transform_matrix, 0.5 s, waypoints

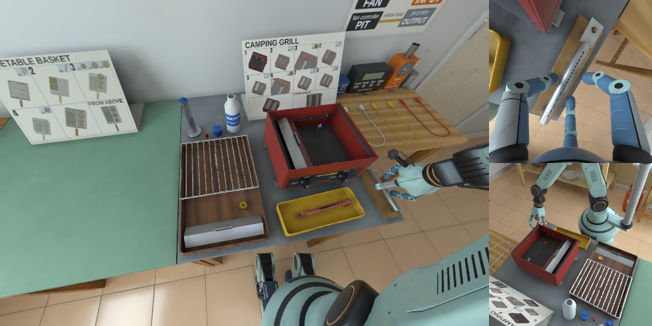R 297 -259 47, 28 0 -96, 17 -98 5, 44, tips 0 -30 147, 26 15 147, -26 15 147. Base. Head 0 57. Camera 47 210 576, 54 0 -84, 0 -100 0
matrix: 0.945 0.167 0.280 0.297 0.174 -0.985 0.000 -0.259 0.276 0.049 -0.960 0.047; gripper: 0.044; thumb: 0.000 -0.030 0.147; index: 0.026 0.015 0.147; middle: -0.026 0.015 0.147
base: 0.000 0.000 0.000
head: -0.001 1.002

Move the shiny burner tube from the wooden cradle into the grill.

matrix: 0.945 0.167 0.282 0.298 0.175 -0.985 -0.001 -0.259 0.277 0.050 -0.960 0.043; gripper: 0.033; thumb: 0.000 -0.025 0.147; index: 0.021 0.012 0.147; middle: -0.021 0.012 0.147
